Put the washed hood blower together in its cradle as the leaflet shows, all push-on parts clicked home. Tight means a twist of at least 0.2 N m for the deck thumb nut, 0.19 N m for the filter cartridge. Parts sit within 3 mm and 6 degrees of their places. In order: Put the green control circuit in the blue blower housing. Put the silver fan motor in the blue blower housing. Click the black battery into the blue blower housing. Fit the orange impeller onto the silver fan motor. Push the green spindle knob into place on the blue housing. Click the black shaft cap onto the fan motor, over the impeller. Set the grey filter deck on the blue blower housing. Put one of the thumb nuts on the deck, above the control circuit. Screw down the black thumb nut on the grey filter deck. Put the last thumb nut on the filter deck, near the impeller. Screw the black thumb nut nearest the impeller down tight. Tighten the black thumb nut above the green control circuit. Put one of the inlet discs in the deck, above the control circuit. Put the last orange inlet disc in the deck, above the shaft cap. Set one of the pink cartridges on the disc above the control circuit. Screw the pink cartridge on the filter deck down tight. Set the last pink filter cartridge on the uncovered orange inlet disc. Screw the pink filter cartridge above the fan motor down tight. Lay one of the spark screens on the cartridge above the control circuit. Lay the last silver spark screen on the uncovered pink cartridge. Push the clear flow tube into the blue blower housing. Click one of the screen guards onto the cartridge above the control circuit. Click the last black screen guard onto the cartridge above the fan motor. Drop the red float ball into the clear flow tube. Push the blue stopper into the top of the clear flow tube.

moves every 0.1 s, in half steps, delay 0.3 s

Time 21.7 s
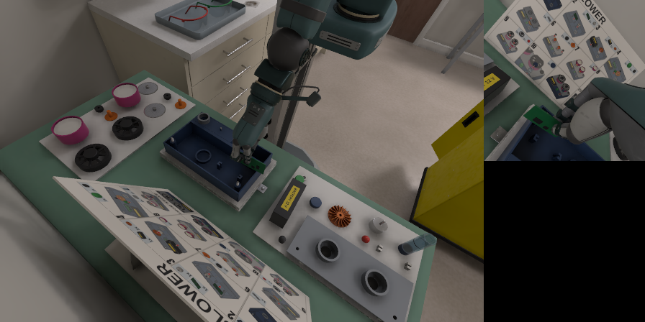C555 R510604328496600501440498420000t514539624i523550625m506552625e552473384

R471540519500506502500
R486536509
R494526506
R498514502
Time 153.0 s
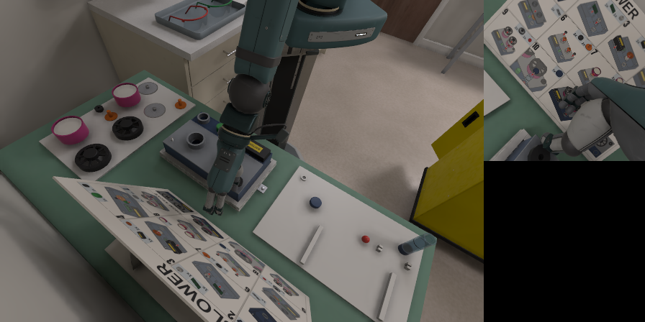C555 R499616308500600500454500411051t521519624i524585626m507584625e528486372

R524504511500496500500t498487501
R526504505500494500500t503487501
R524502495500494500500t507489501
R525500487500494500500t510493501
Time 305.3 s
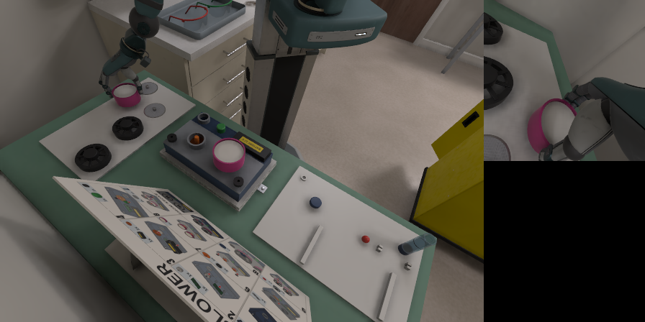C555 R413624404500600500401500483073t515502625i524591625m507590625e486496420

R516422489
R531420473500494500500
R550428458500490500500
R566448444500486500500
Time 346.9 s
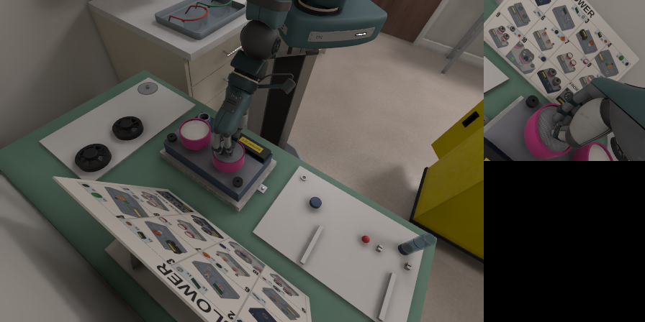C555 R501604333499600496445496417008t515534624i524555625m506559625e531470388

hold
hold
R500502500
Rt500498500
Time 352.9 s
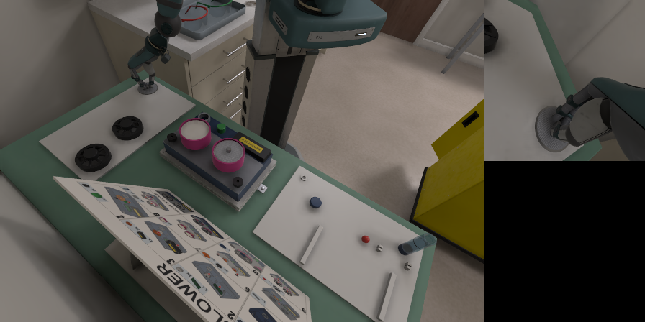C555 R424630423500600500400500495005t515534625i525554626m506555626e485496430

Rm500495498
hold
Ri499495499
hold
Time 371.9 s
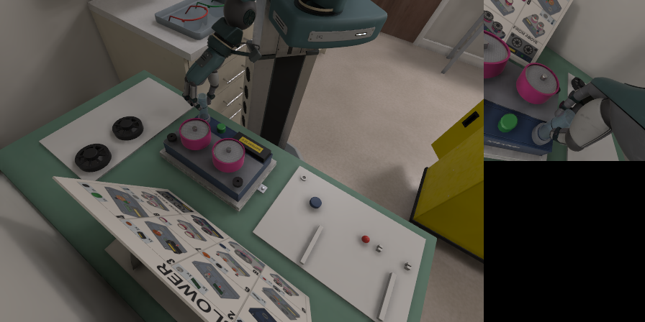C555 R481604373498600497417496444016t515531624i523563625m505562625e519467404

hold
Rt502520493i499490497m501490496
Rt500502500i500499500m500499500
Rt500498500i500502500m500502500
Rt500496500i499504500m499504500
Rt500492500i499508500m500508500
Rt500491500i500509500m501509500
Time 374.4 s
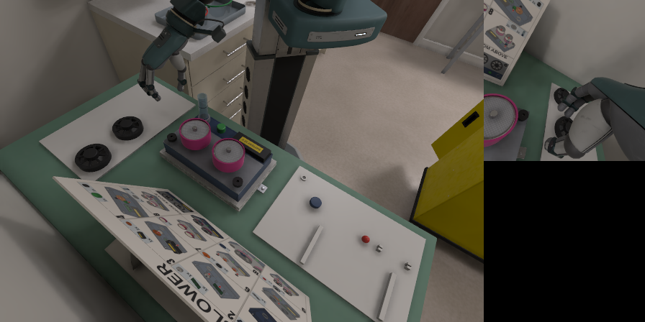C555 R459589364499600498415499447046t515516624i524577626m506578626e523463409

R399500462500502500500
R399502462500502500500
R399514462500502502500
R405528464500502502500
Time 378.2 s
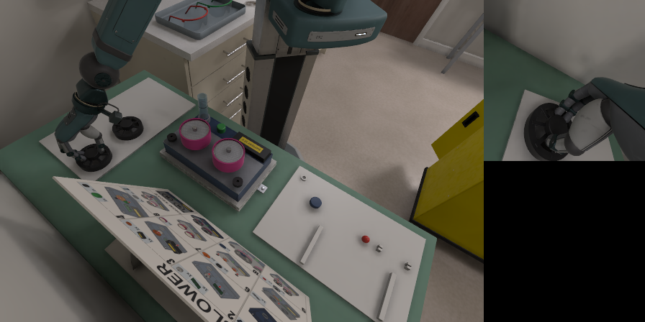C555 R406626343500600500413500451030t515520624i524566626m506566626e488516392

Rt502519496i499492498m500493498
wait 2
R500484500m500492497
R500464500
R500438500
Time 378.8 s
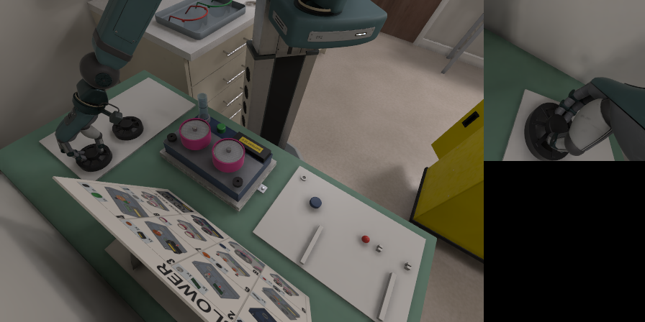C555 R406626343500600500413500451027t515523624i524566626m506566625e488516392

R502418500
R508404498500500500500
R520400499
R542406496500496498500
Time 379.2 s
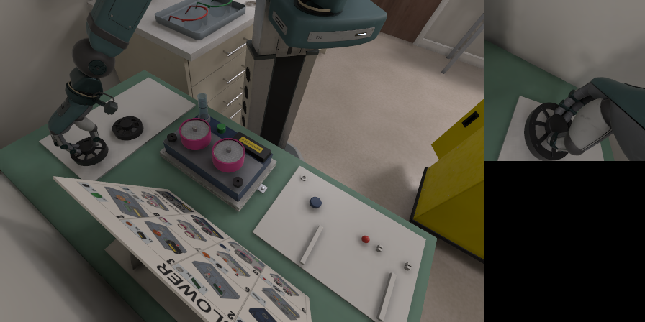C555 R406614343500600500413500451027t515524624i524566626m507566625e490507394

R564420492500494500500
R584446491502490500500
R598468490502488498500
R605486488502488498500
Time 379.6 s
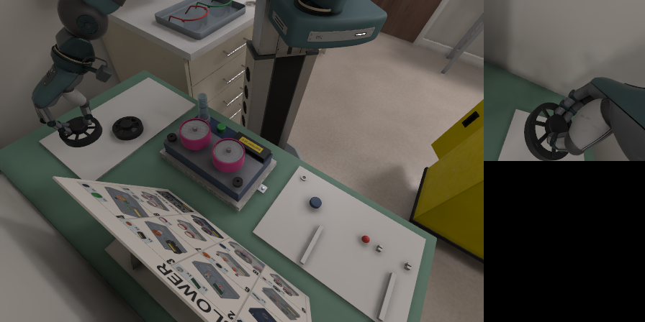C555 R415595342499600499414499449027t515524624i524566626m507566625e499490396

R609496488500488498500
R609500488500488498500
R611500486500486498500
R611502486502484498500
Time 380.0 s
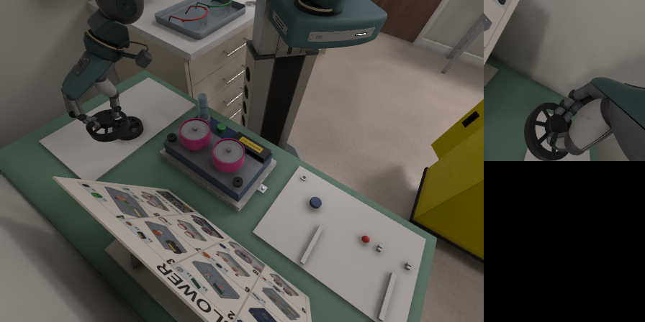C555 R436590340499600500419499441027t515524624i524566626m507566625e510477397

R611502486502484498500
R611500486500482498500
R611500486500482500500
R611500486500482500500
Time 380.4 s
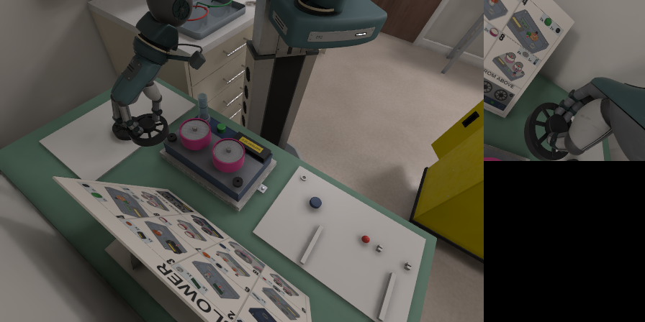C555 R460590338500600500426500433027t515524624i524566626m507566625e520470397

R609502486500480498500
R603502486500480498500
R593502485500482498500
R574510489500486498500
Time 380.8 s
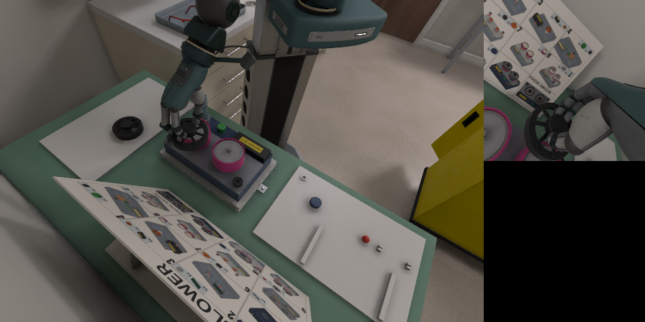C555 R483590336499600500436500423027t515524624i524566626m507566625e530465398

R554518492500488498500
R530524493
R514526497
R504516498
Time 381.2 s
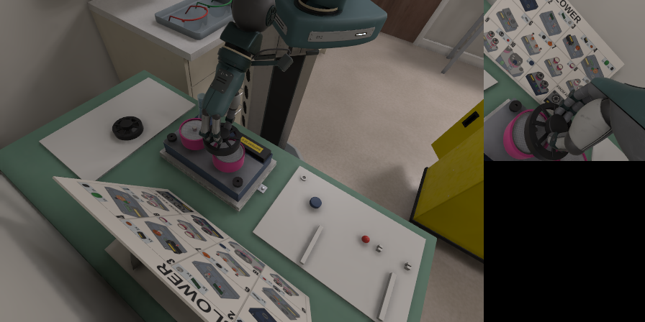C555 R498592334499600500445500416027t515524624i524566626m507566625e535463396

hold
hold
hold
R500500498
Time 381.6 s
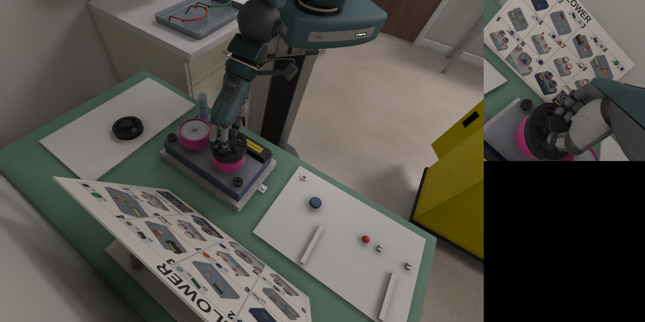C555 R500596333500600500446500416027t515524624i524566626m507566625e534465394

R500502496
R502504498498502500500
R500508498
R500510500500500500500
R500510500
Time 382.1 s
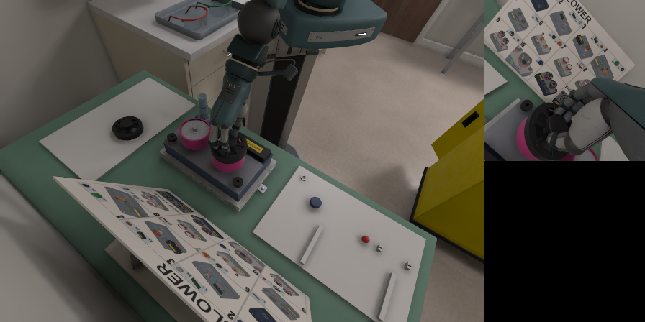C555 R500596333500600500446500416027t515524624i524566626m507566625e534465393

R500508500
R500506500
R500504500
hold
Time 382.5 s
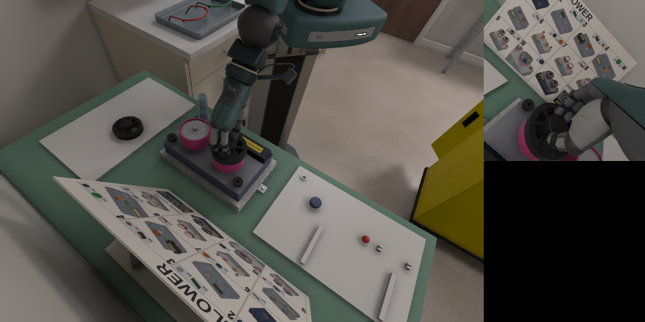C555 R500599333500600500445500416027t515524624i524566626m507566625e533467391

hold
hold
Rt503525493i498487496m499487495
Rt504534488i497483494m499483492
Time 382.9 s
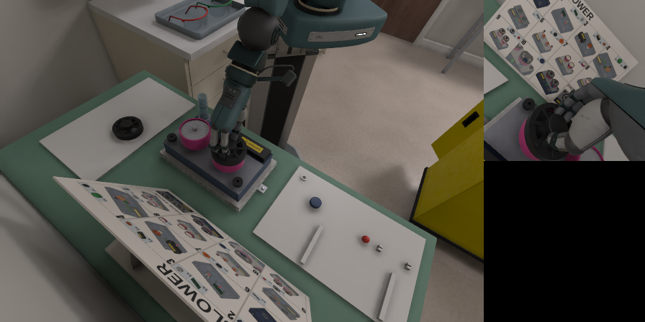C555 R500599333500600500445500416027t515524624i524566626m507566625e533467391

R500502500t504534487
R500508500t504536487i497481494m499481492
R500510500
R500512500t504536486
R502516500
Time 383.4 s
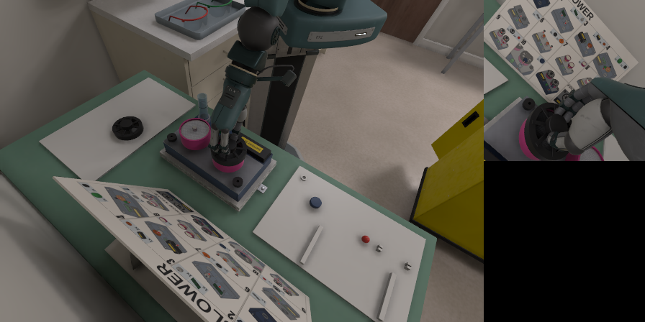C555 R500599333500600500445500416026t515524624i524565626m507566625e533467391

R502520500
R502522500i496482493m498483493
R502522500
R502518500
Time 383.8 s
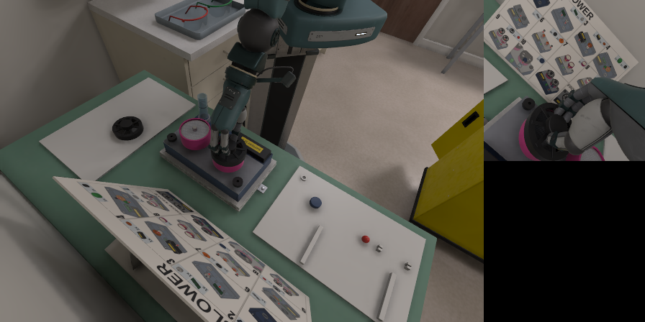C555 R500600333500600499445499416026t515524624i525564626m507565625e532468390

R500514502
R500508502
R500504502
R500500502
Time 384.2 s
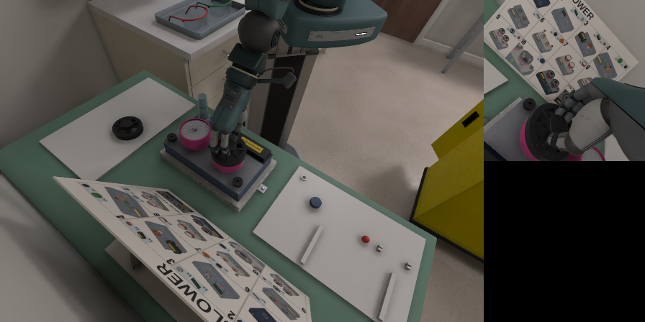C555 R500600333500600499445499416026t514524624i523564625m506565625e532468390

hold
hold
hold
Rt504531489i498484495m500485494
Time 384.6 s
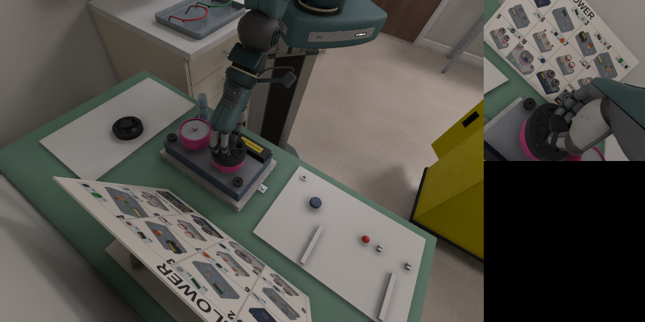C555 R500600333500600500446500416026t514524624i523565625m506565625e533468391

Rt501514497i499493498m500494498
Rt500499500i500501500m500501500
Rt500497500i500503500m500503500
Rt500495500i500504500m500504500
Rt500492500i500510500m500510500
Rt500494500i500511500m500510500
Rt501497500i500511499m500506500
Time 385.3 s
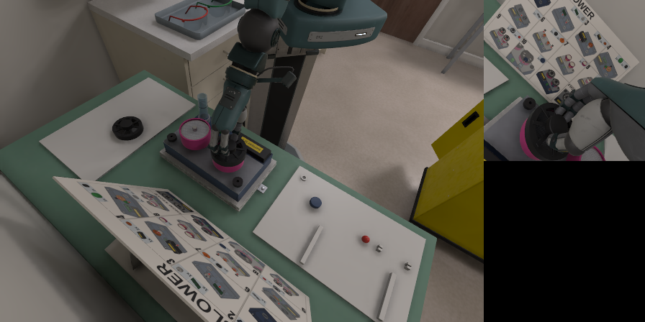C555 R500600333500600500445500416031t514522624i524568626m506568625e533467391

Rt501501500i500507499
Ri500502500
Ri500498500
Ri500496500
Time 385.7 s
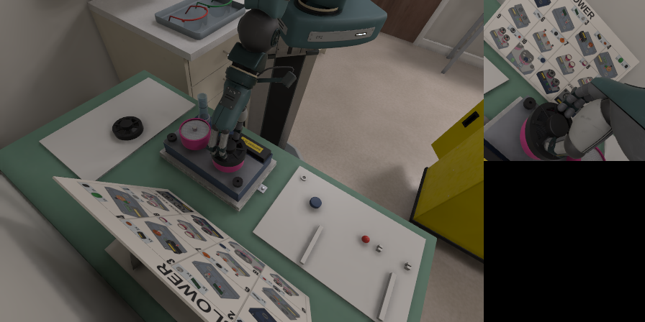C555 R500600333500600500445500416047t515516624i524580625m506577625e533467390

Rm501500500
hold
hold
R494490502500502500500t500499500i500501500m500502500
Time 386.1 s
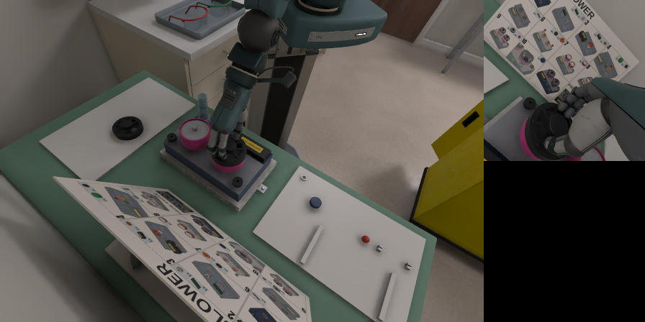C555 R500600333500600500445500416045t515517624i524577625m506576625e533467390

R484480507500504500500
R461482521500510500500
R437492532500518500500t500499500
R416500541500522500500
R406502547500522500500
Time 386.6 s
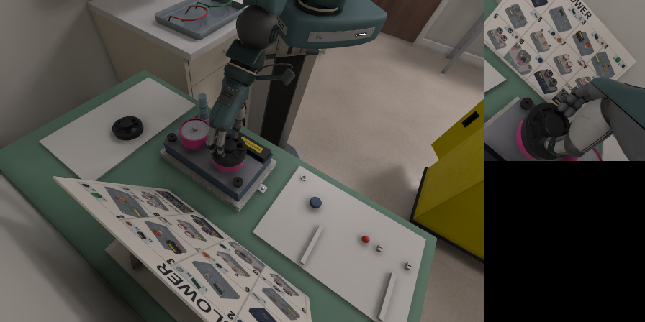C555 R498597334500600500443500418046t515517624i524577625m507578625e532466393

R404500548502522500500
R404498550500524500500
R404500550500522502500
R402500550500522502500
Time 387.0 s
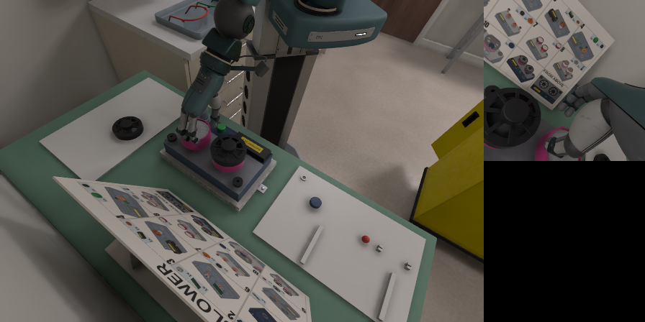C555 R480597343500600500431500428047t515516624i524578625m507578625e525467397

R402500552502520500500
R402500552502520500500
R404500550500520502500
R404500552500518502500
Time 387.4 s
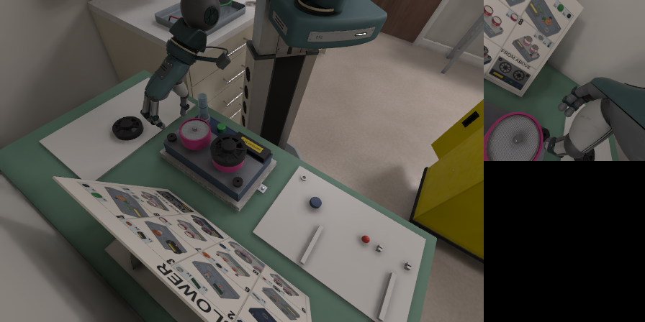C555 R463597351500600500421500439047t515516624i524578625m507578625e519469400

R404498552500518502500
R406502551500516502500
R414520547500514500500
R424540539500512500500
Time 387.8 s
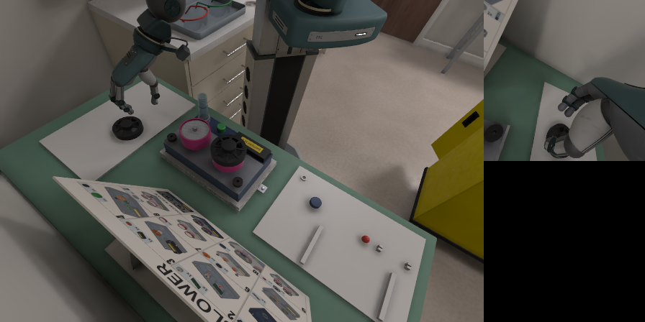C555 R439597363501600500412501452047t515516624i524578625m507578625e508474406

R453556526
R481564513500502502500
R498554504
R500540502
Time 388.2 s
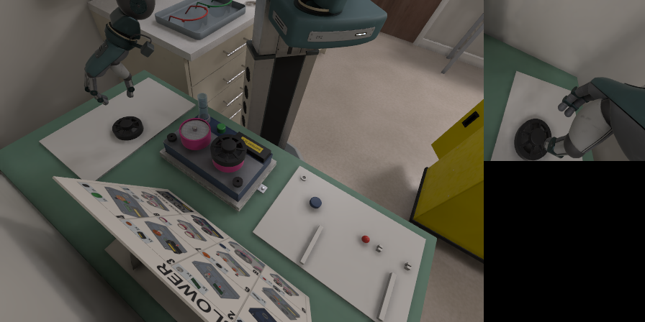C555 R424601371501600500408501461047t515516624i524578625m507578625e500481407

R500522500
hold
hold
hold
